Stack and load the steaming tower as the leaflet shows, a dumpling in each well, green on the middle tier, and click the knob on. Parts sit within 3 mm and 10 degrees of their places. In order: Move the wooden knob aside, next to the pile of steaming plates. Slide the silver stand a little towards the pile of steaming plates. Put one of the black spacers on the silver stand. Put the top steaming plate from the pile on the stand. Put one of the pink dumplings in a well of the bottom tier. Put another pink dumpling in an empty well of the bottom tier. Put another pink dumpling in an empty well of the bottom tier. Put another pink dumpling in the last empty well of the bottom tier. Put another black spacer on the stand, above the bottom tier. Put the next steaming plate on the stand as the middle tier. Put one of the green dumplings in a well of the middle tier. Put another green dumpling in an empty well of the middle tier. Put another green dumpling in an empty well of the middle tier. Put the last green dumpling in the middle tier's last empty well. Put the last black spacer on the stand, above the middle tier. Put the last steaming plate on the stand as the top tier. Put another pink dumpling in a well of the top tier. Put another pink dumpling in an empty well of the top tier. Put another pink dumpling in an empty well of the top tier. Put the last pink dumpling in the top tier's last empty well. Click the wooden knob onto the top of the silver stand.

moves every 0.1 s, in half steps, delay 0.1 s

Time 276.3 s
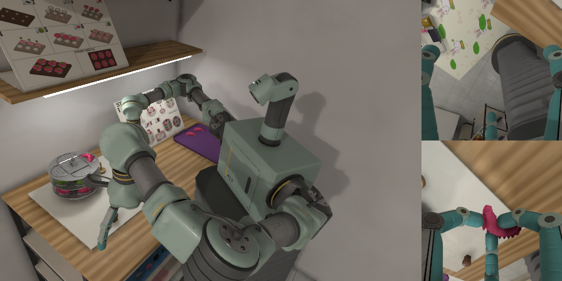C533 R437689490504600499599496484019t500481633i515508632m486508632e486624539 L470637356500600500456500590142t500582647i571459647m429459647e518589306

R421462373500408509500
R409466379501406506500
R396470384502406505500
R387476389502406504500
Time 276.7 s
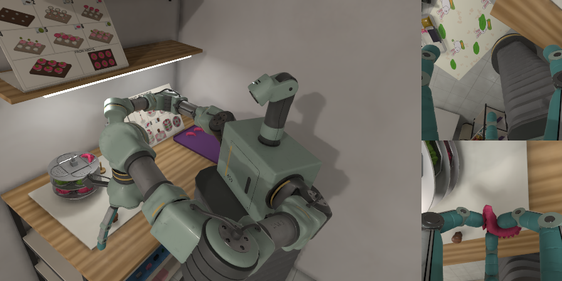C533 R424685473501600499596499529019t500481633i515508632m486508632e472636528 L470637356500600500456500590142t500582647i571459647m429459647e518589306

R385482396501408502500
R391488402501414502500
R404498418501426502500
R422510434499442503500
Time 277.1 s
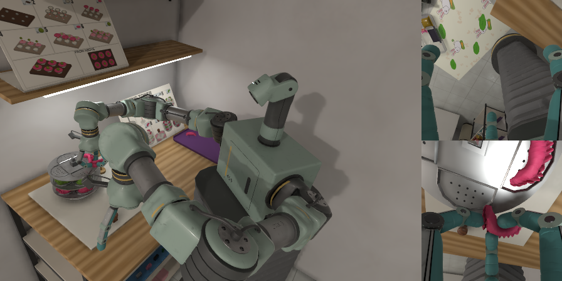C533 R405683456501600500569499572019t500481633i515508632m486508632e455636508 L470637356500600500456500590142t500582647i571459647m429459647e518589306

R451522458499462503500
R475530478
R492524493
hold
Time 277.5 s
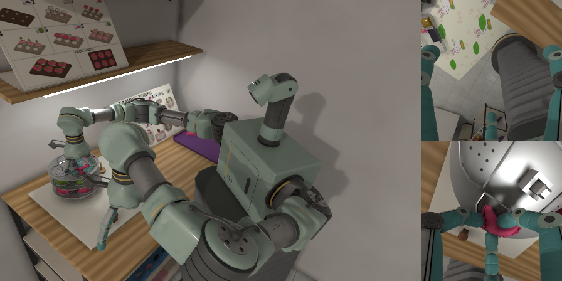C533 R396686449500600500552500585019t500481633i515508632m486508632e449636496 L470637356500600500456500590142t500582647i571459647m429459647e518589306

hold
hold
R504498498
hold
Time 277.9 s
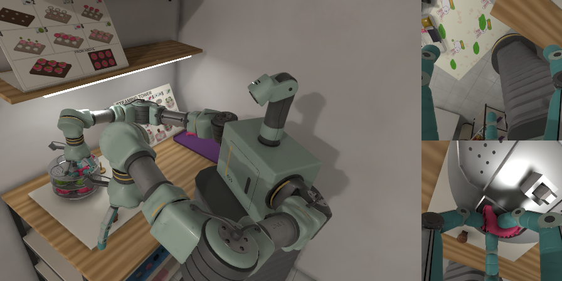C533 R396688449500600500552500585019t500481633i515508632m486508632e449637496 L470637356500600500456500590142t500582647i571459647m429459647e518589306

Rt500500499i500501500m499500500
Rt500495500i505503501m494503501
Rt500490501i510506501m489506501
Rt500490501i511506500m489507500
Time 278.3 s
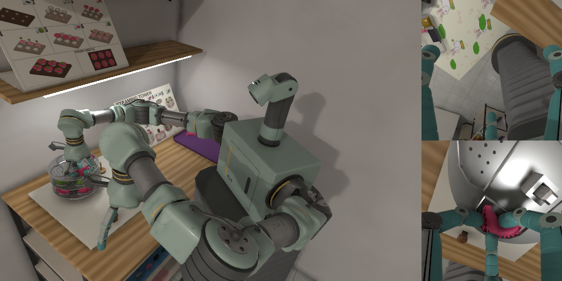C533 R396688449500600500552500585030t500476633i519511633m481511633e449637496 L470637356500600500456500590142t500582647i571459647m429459647e518589306

hold
hold
R504486500t500499499
R504470500
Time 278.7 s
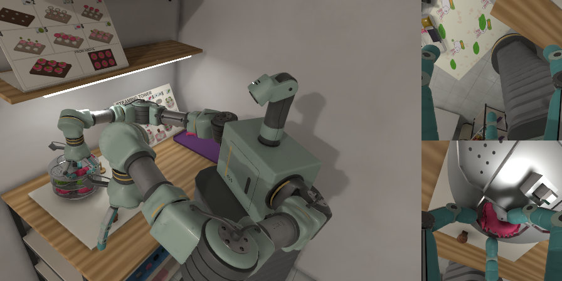C533 R396688449500600500552500585045t500470633i526515633m474515633e449637496 L470637356500600500456500590142t500582647i571459647m429459647e518589306

R512458512500498500500
R525458532
R546468565500496500500
R568482599500496500500
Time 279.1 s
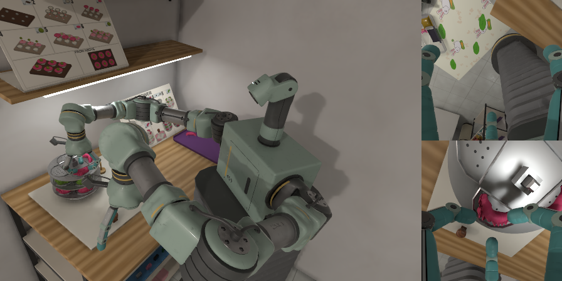C533 R398682452500600500551500586045t500470632i527515633m474515633e449634498 L470637356500600500456500590142t500582647i571459647m429459647e518589306

R586496624500494500500
R594506638
R599514642499494498500
R599518642501494497500
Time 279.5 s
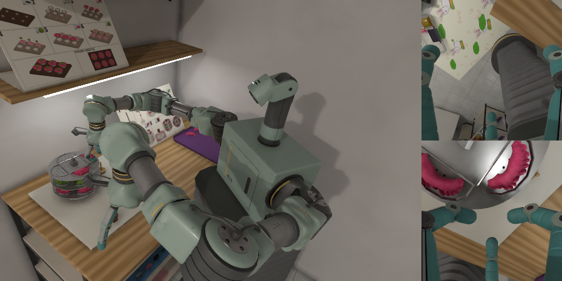C533 R413682475499600500549501587045t500470632i527515633m474515633e465632522 L470637356500600500456500590142t500582647i571459647m429459647e518589306

R600520641501494497500
R600522641502494499500
R599524644500494500500
R599524644500494500500
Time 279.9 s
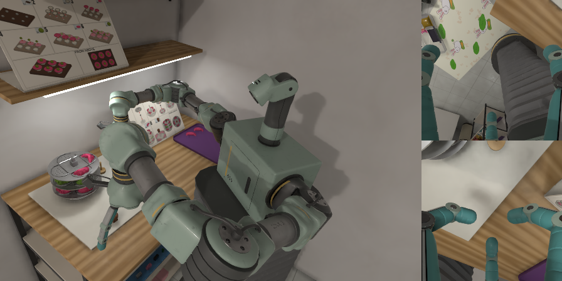C533 R427686495500600500546500589045t500470632i527515633m474515633e481627536 L470637356500600500456500590142t500582647i571459647m429459647e518589306

R599524644500494500500
R599524642500494500500
R599526642500494500500
R599526642500494500500e608448522
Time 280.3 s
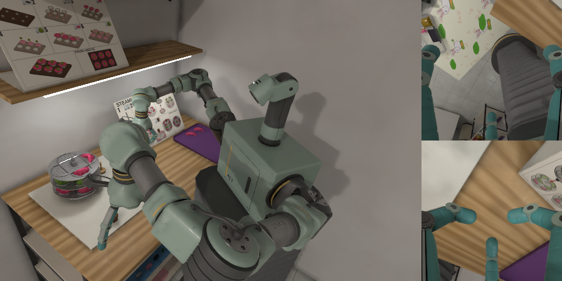C533 R443691519500600500542500591045t500470632i527515633m474515633e503614547 L470637356500600500456500590142t500582647i571459647m429459647e518589306

R599528644500494500500e601462516
R598528645500494500500e593474511
R598528645500494500500e582482507
R599528642500494500500e575492506
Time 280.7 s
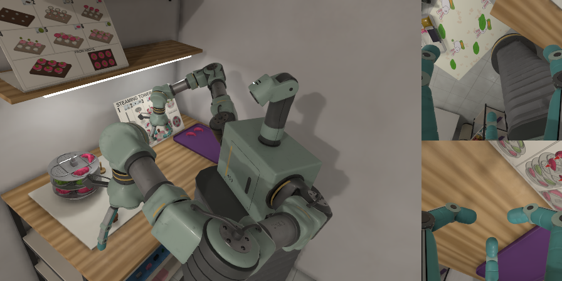C533 R461697545500600500539500592045t500470632i527515633m474516633e524605550 L470637356500600500456500590142t500582647i571459647m429459647e518589306

R599530642500494500500e563502505
R599530642500492500500e559512504
R599534642e548524505
R599536642502492499500
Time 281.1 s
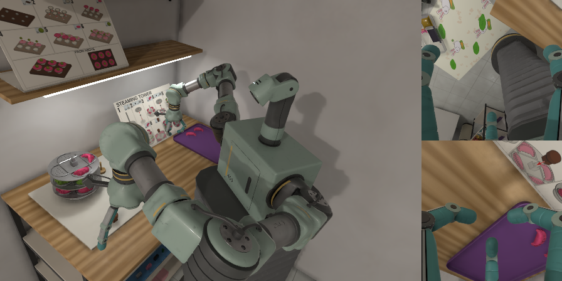C533 R475701566500600499536501593045t500470632i527515633m474516633e533605550 L470637356500600500456500590142t500582647i571459647m429459647e518589306

R595540639
R594544638502494499500
R586548624503494501500
R574550607
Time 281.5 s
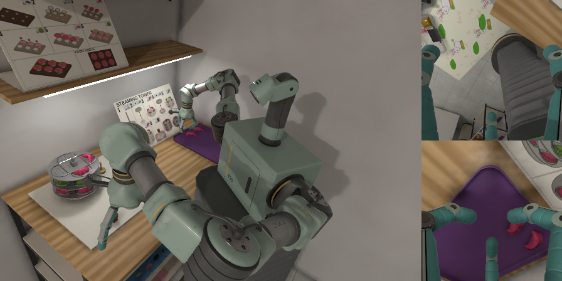C533 R491709589500600499533501594045t500470632i527515633m474516633e538612551 L470637356500600500456500590142t500582647i571459647m429459647e518589306

R557550579503496501500
R537546554502496499500
R522534530
R510518513
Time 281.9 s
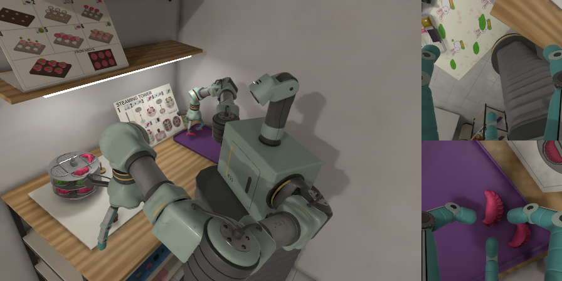C533 R500717602500600500531500595045t500470632i527515633m474516633e537622552 L470637356500600500456500590142t500582647i571459647m429459647e518589306

hold
hold
hold
R508502494t500497502i504503504m495502504
R516508491t500494507i508505509m492505509
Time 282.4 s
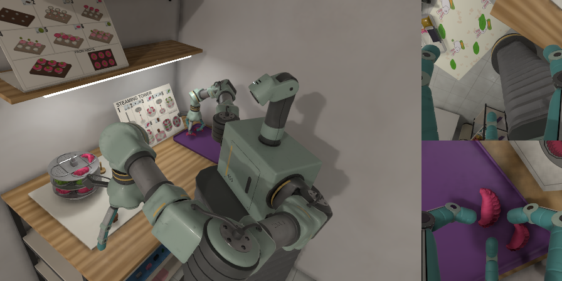C533 R501719603500600500530500595045t500470632i527515633m474516633e536625552 L470637356500600500456500590142t500582647i571459647m429459647e518589306

R518512487t500492509e520512500
R516512486t500493507i504502505m496502505e517510499
R514510483t500494505
R518504481t500498501
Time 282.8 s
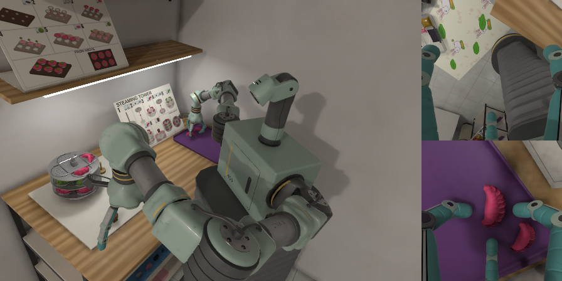C533 R503721601500600500530500595064t500461641i535520641m465520641e539626552 L470637356500600500456500590142t500582647i571459647m429459647e518589306

R521502478t500499500
R520498476t500500499
Rt500502498
R509498490t500501499
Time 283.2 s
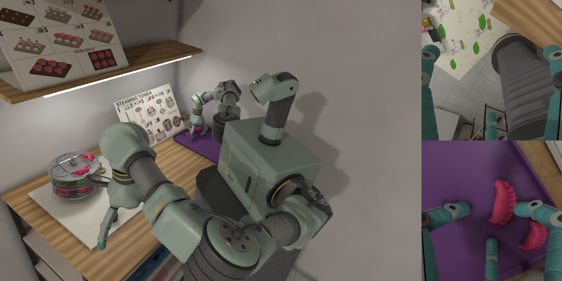C533 R505722598500600500530500595065t500459643i535520642m465520642e542625552 L470637356500600500456500590142t500582647i571459647m429459647e518589305

hold
hold
hold
hold
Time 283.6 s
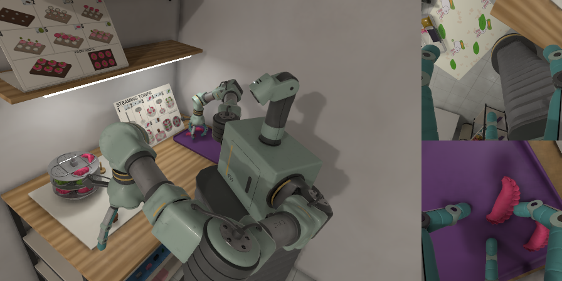C533 R506722597500600500530500595065t500460642i535520642m465520642e544624552 L470637356500600500456500590142t500582647i571459647m429459647e518589306

R498498501498506501500t500504497i492496491m507496491
R494502505500512500500t500512491i489494491m511494491
R488504508500518500500i490494493m510495493
R486506508500520500500t500507495i492495497m509495497
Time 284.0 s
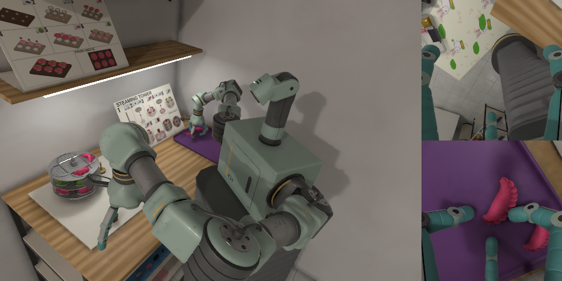C533 R505723597500600500534500594046t500469636i526516634m473515634e543624552 L470637356500600500456500590142t500582647i571459647m429459647e518589306

R484506509501522502500
R486506508501522502500t500503499i495497499m505497499
R488506508500522500500t500505500i495497500m504497500
R488506508500520500500t500508500m503498500
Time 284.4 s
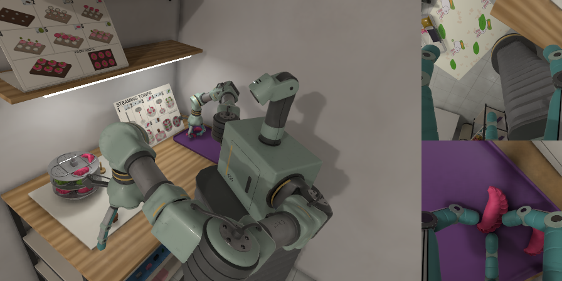C533 R503724599500600500545500589031t500474633i519511632m481511632e540627552 L470637356500600500456500590142t500582647i571459647m429459647e518589306

R492504506500514500500t500503499i499499499m502499499
Rt500502500i500499500m501500500
Rt500500499i498499499m502499499
Rt500502499i496498498m504498498
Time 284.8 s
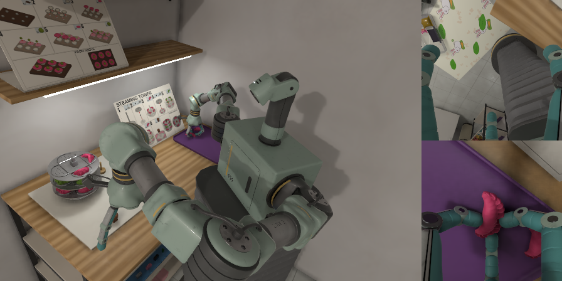C533 R501725600500600500552500585024t500479632i517510632m483510632e537629552 L470637356500600500456500590142t500582647i571459647m429459647e518589305

hold
R501494497i497498499m503498499
R499478494500498500500
R494458487500496500500t500502500i498498500
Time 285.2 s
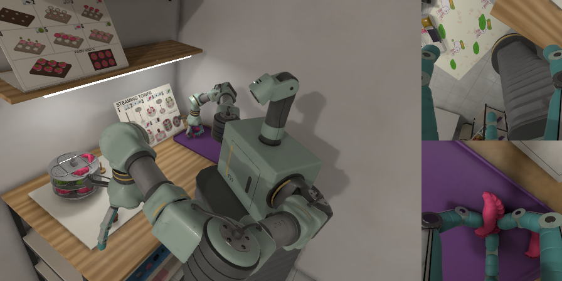C533 R501724600500600500552500586019t500480632i514508631m486508631e537628552 L470637356500600500456500590142t500582647i571459647m429459647e518589306

R478442461500488500500
R458432431501480502500i499499500m501499500
R437432399501474502500e511426495
R422436379501472502500
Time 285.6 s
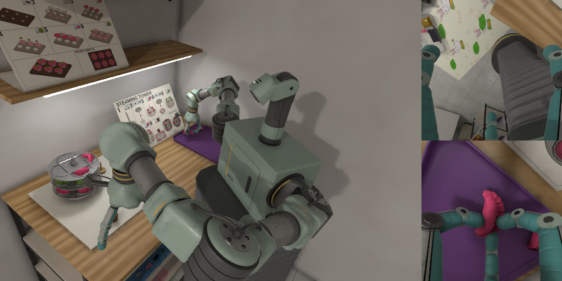C533 R496716593500600500546500589018t500481632i513508632m486508632e539620552 L470637356500600500456500590142t500582647i571459647m429459647e518589305

R413444368501472502500m501500500
R408448364502474504500
R406452362502476504500e458462495
R404452363500476504500i500500501e452474495
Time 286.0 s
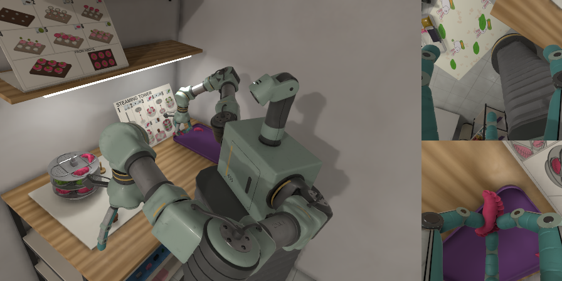C533 R481707572499600501531499595018t500481632i514508632m486508632e537609551 L470637356500600500456500590142t500582647i571459647m429459647e518589306

R402452364501478506500m500499500e446486496
R401452367502478505500e437492495
R401452367503478507500e430498494
R400452369505478506500i499499499e421508494
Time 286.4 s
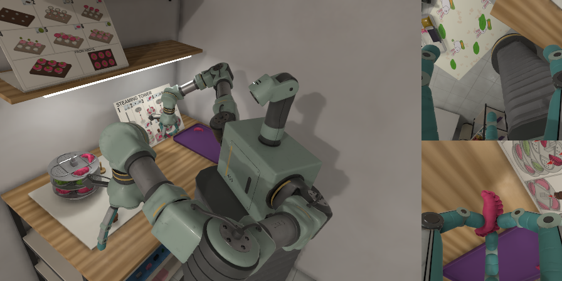C533 R462699548495600503517498599019t500481632i514508633m486508632e526605550 L470637356500600500456500590142t500582647i571459647m429459647e518589306

R396450371506478508500e413518491
R392450375506478508500e402530487
R387452380507478510500e393542482
R381454385507478510500e383552473
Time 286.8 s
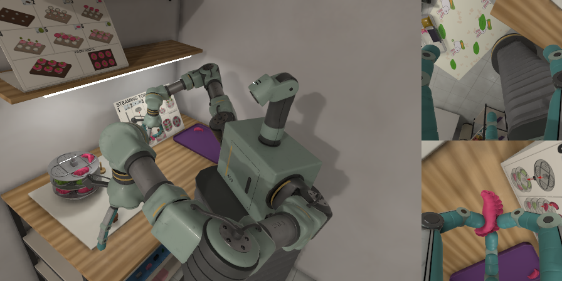C533 R446692530491599505506495600018t500481632i514508633m486508632e516607549 L470637356500600500456500590142t500582647i571459647m429459647e518589306

R373458392506476508500e374568464
R366464400508476507500
R359470410507474506500
R354474418507474506500
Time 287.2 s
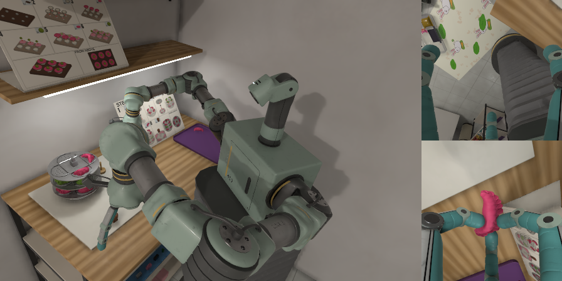C533 R421685511486599508491491599018t500481632i514508633m486508632e490621542 L470637356500600500456500590142t500582647i571459647m429459647e518589306

R350480425506472504500e362590402
R348484425505472502500e365570385
R350488420507468501500
R357492411508464499500
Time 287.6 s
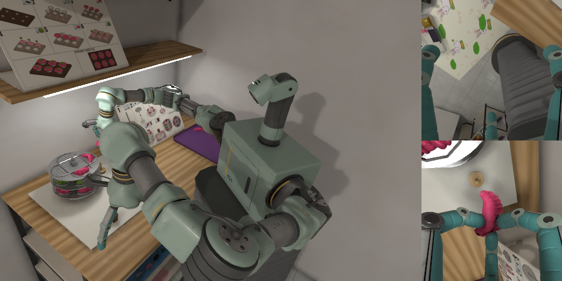C533 R398683501484598508478489597018t500481632i514508633m486508632e474632531 L470637356500600500456500590142t500582647i571459647m429459647e518589306

R373494397507462497500e382496344
R392496391506462493500e398476340
R416496395501466493500e417470349
R438500410499472494500
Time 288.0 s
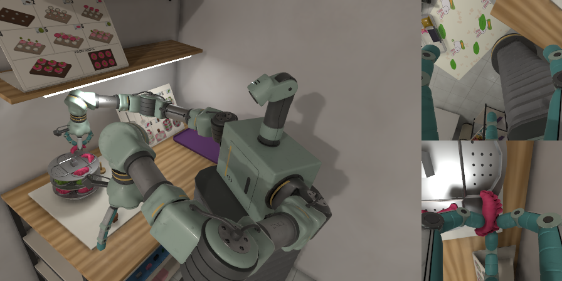C533 R377684485486599507458488590018t500481632i514508632m486508632e454633507 L470637356500600500456500590142t500582647i571459647m429459647e518589306

R463510436498482495500
R481520462498490496500
R495518485
hold
